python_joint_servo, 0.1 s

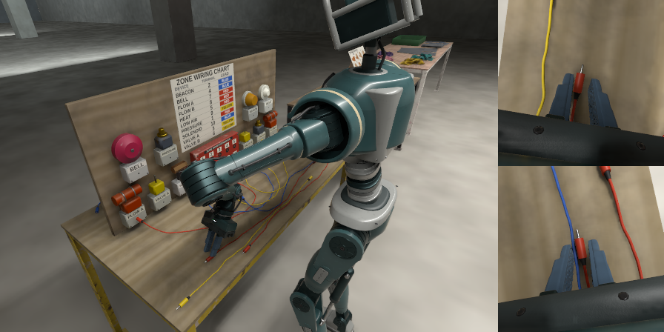R joints 70 57 -119 114 -133 84 -15, 312 -360 30, 0 -50 -87, -100 0 0, 20. L joints 70 65 -119 115 -138 80 -25, 311 404 37, 4 50 -87, 100 -8 0, 20. Torso joints 488. Base. Camera -206 844 744, 53 -68 -51, -80 -60 -3
right.servo_j([1.221, 0.990, -2.080, 1.995, -2.326, 1.471, -0.263])
right.gripper.move(0.020)
left.servo_j([1.229, 1.137, -2.083, 2.015, -2.412, 1.402, -0.429])
left.gripper.move(0.020)
torso.move(0.488)
base.move(0.000, 0.000, 0.000)

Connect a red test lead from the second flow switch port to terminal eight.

right.servo_j([1.200, 0.985, -2.084, 1.981, -2.336, 1.454, -0.250])
left.servo_j([1.214, 1.111, -2.097, 1.983, -2.419, 1.378, -0.413])
